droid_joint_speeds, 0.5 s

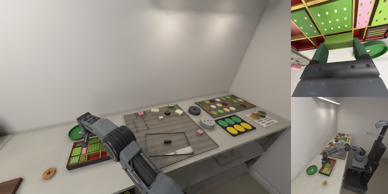R joints -31 58 53 -5 62 36, 611 319 68, 15 0 -99, 4 100 1, 70. Torso joints 490. Base. Head -18 31. Camera 25 138 691, 81 -27 -51, -31 -95 0

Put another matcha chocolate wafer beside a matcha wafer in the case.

[0.00, 0.04, 0.02, 0.00, -0.07, 0.01, 0.27, 0.000, 0.000, 0.000, 0.000, 0.00, 0.00]
